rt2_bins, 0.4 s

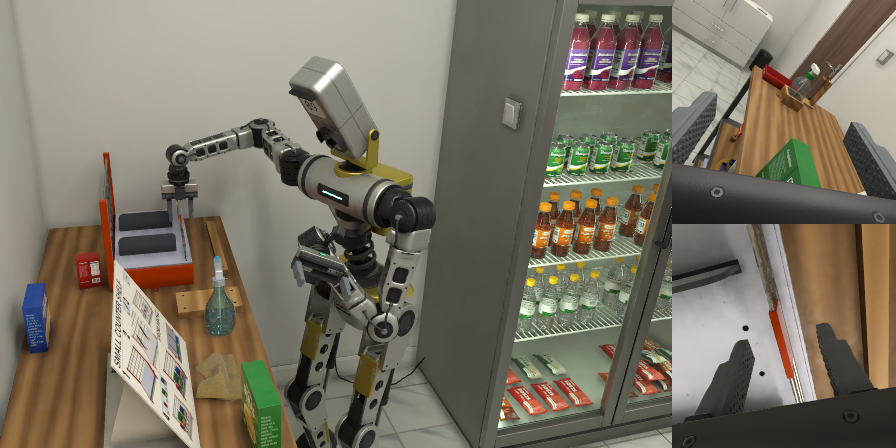R 223 -587 980, 0 -1 -100, -89 46 -1, 52. L 361 239 1133, 57 82 -6, 77 -50 39, 104. Base. Camera 1222 1125 1849, -64 -64 -41, -72 69 4

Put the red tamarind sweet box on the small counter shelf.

0 90 113 156 107 129 154 66 128 128 128 128 128 128 15 128 128 128
